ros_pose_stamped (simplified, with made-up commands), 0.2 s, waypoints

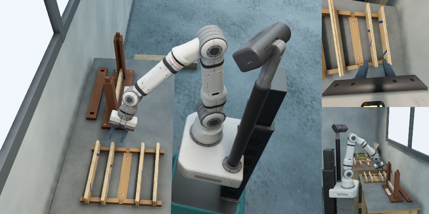R 444 204 143, 28 36 -89, 94 10 33, 41. Base. Camera 109 902 1242, 13 -63 -76, -98 -21 1
pose: {position: {x: 0.4436, y: 0.2044, z: 0.1428}, orientation: {x: -0.629, y: -0.741, z: -0.234, w: 0.011}}
gripper: {position: 0.0414}
base: {forward: 0.0000, left: 0.0000, turn_left: 0.000}

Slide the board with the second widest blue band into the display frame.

pose: {position: {x: 0.5071, y: 0.2992, z: 0.1300}, orientation: {x: -0.642, y: -0.760, z: -0.094, w: 0.014}}
base: {forward: 0.0004, left: 0.0000, turn_left: 0.000}
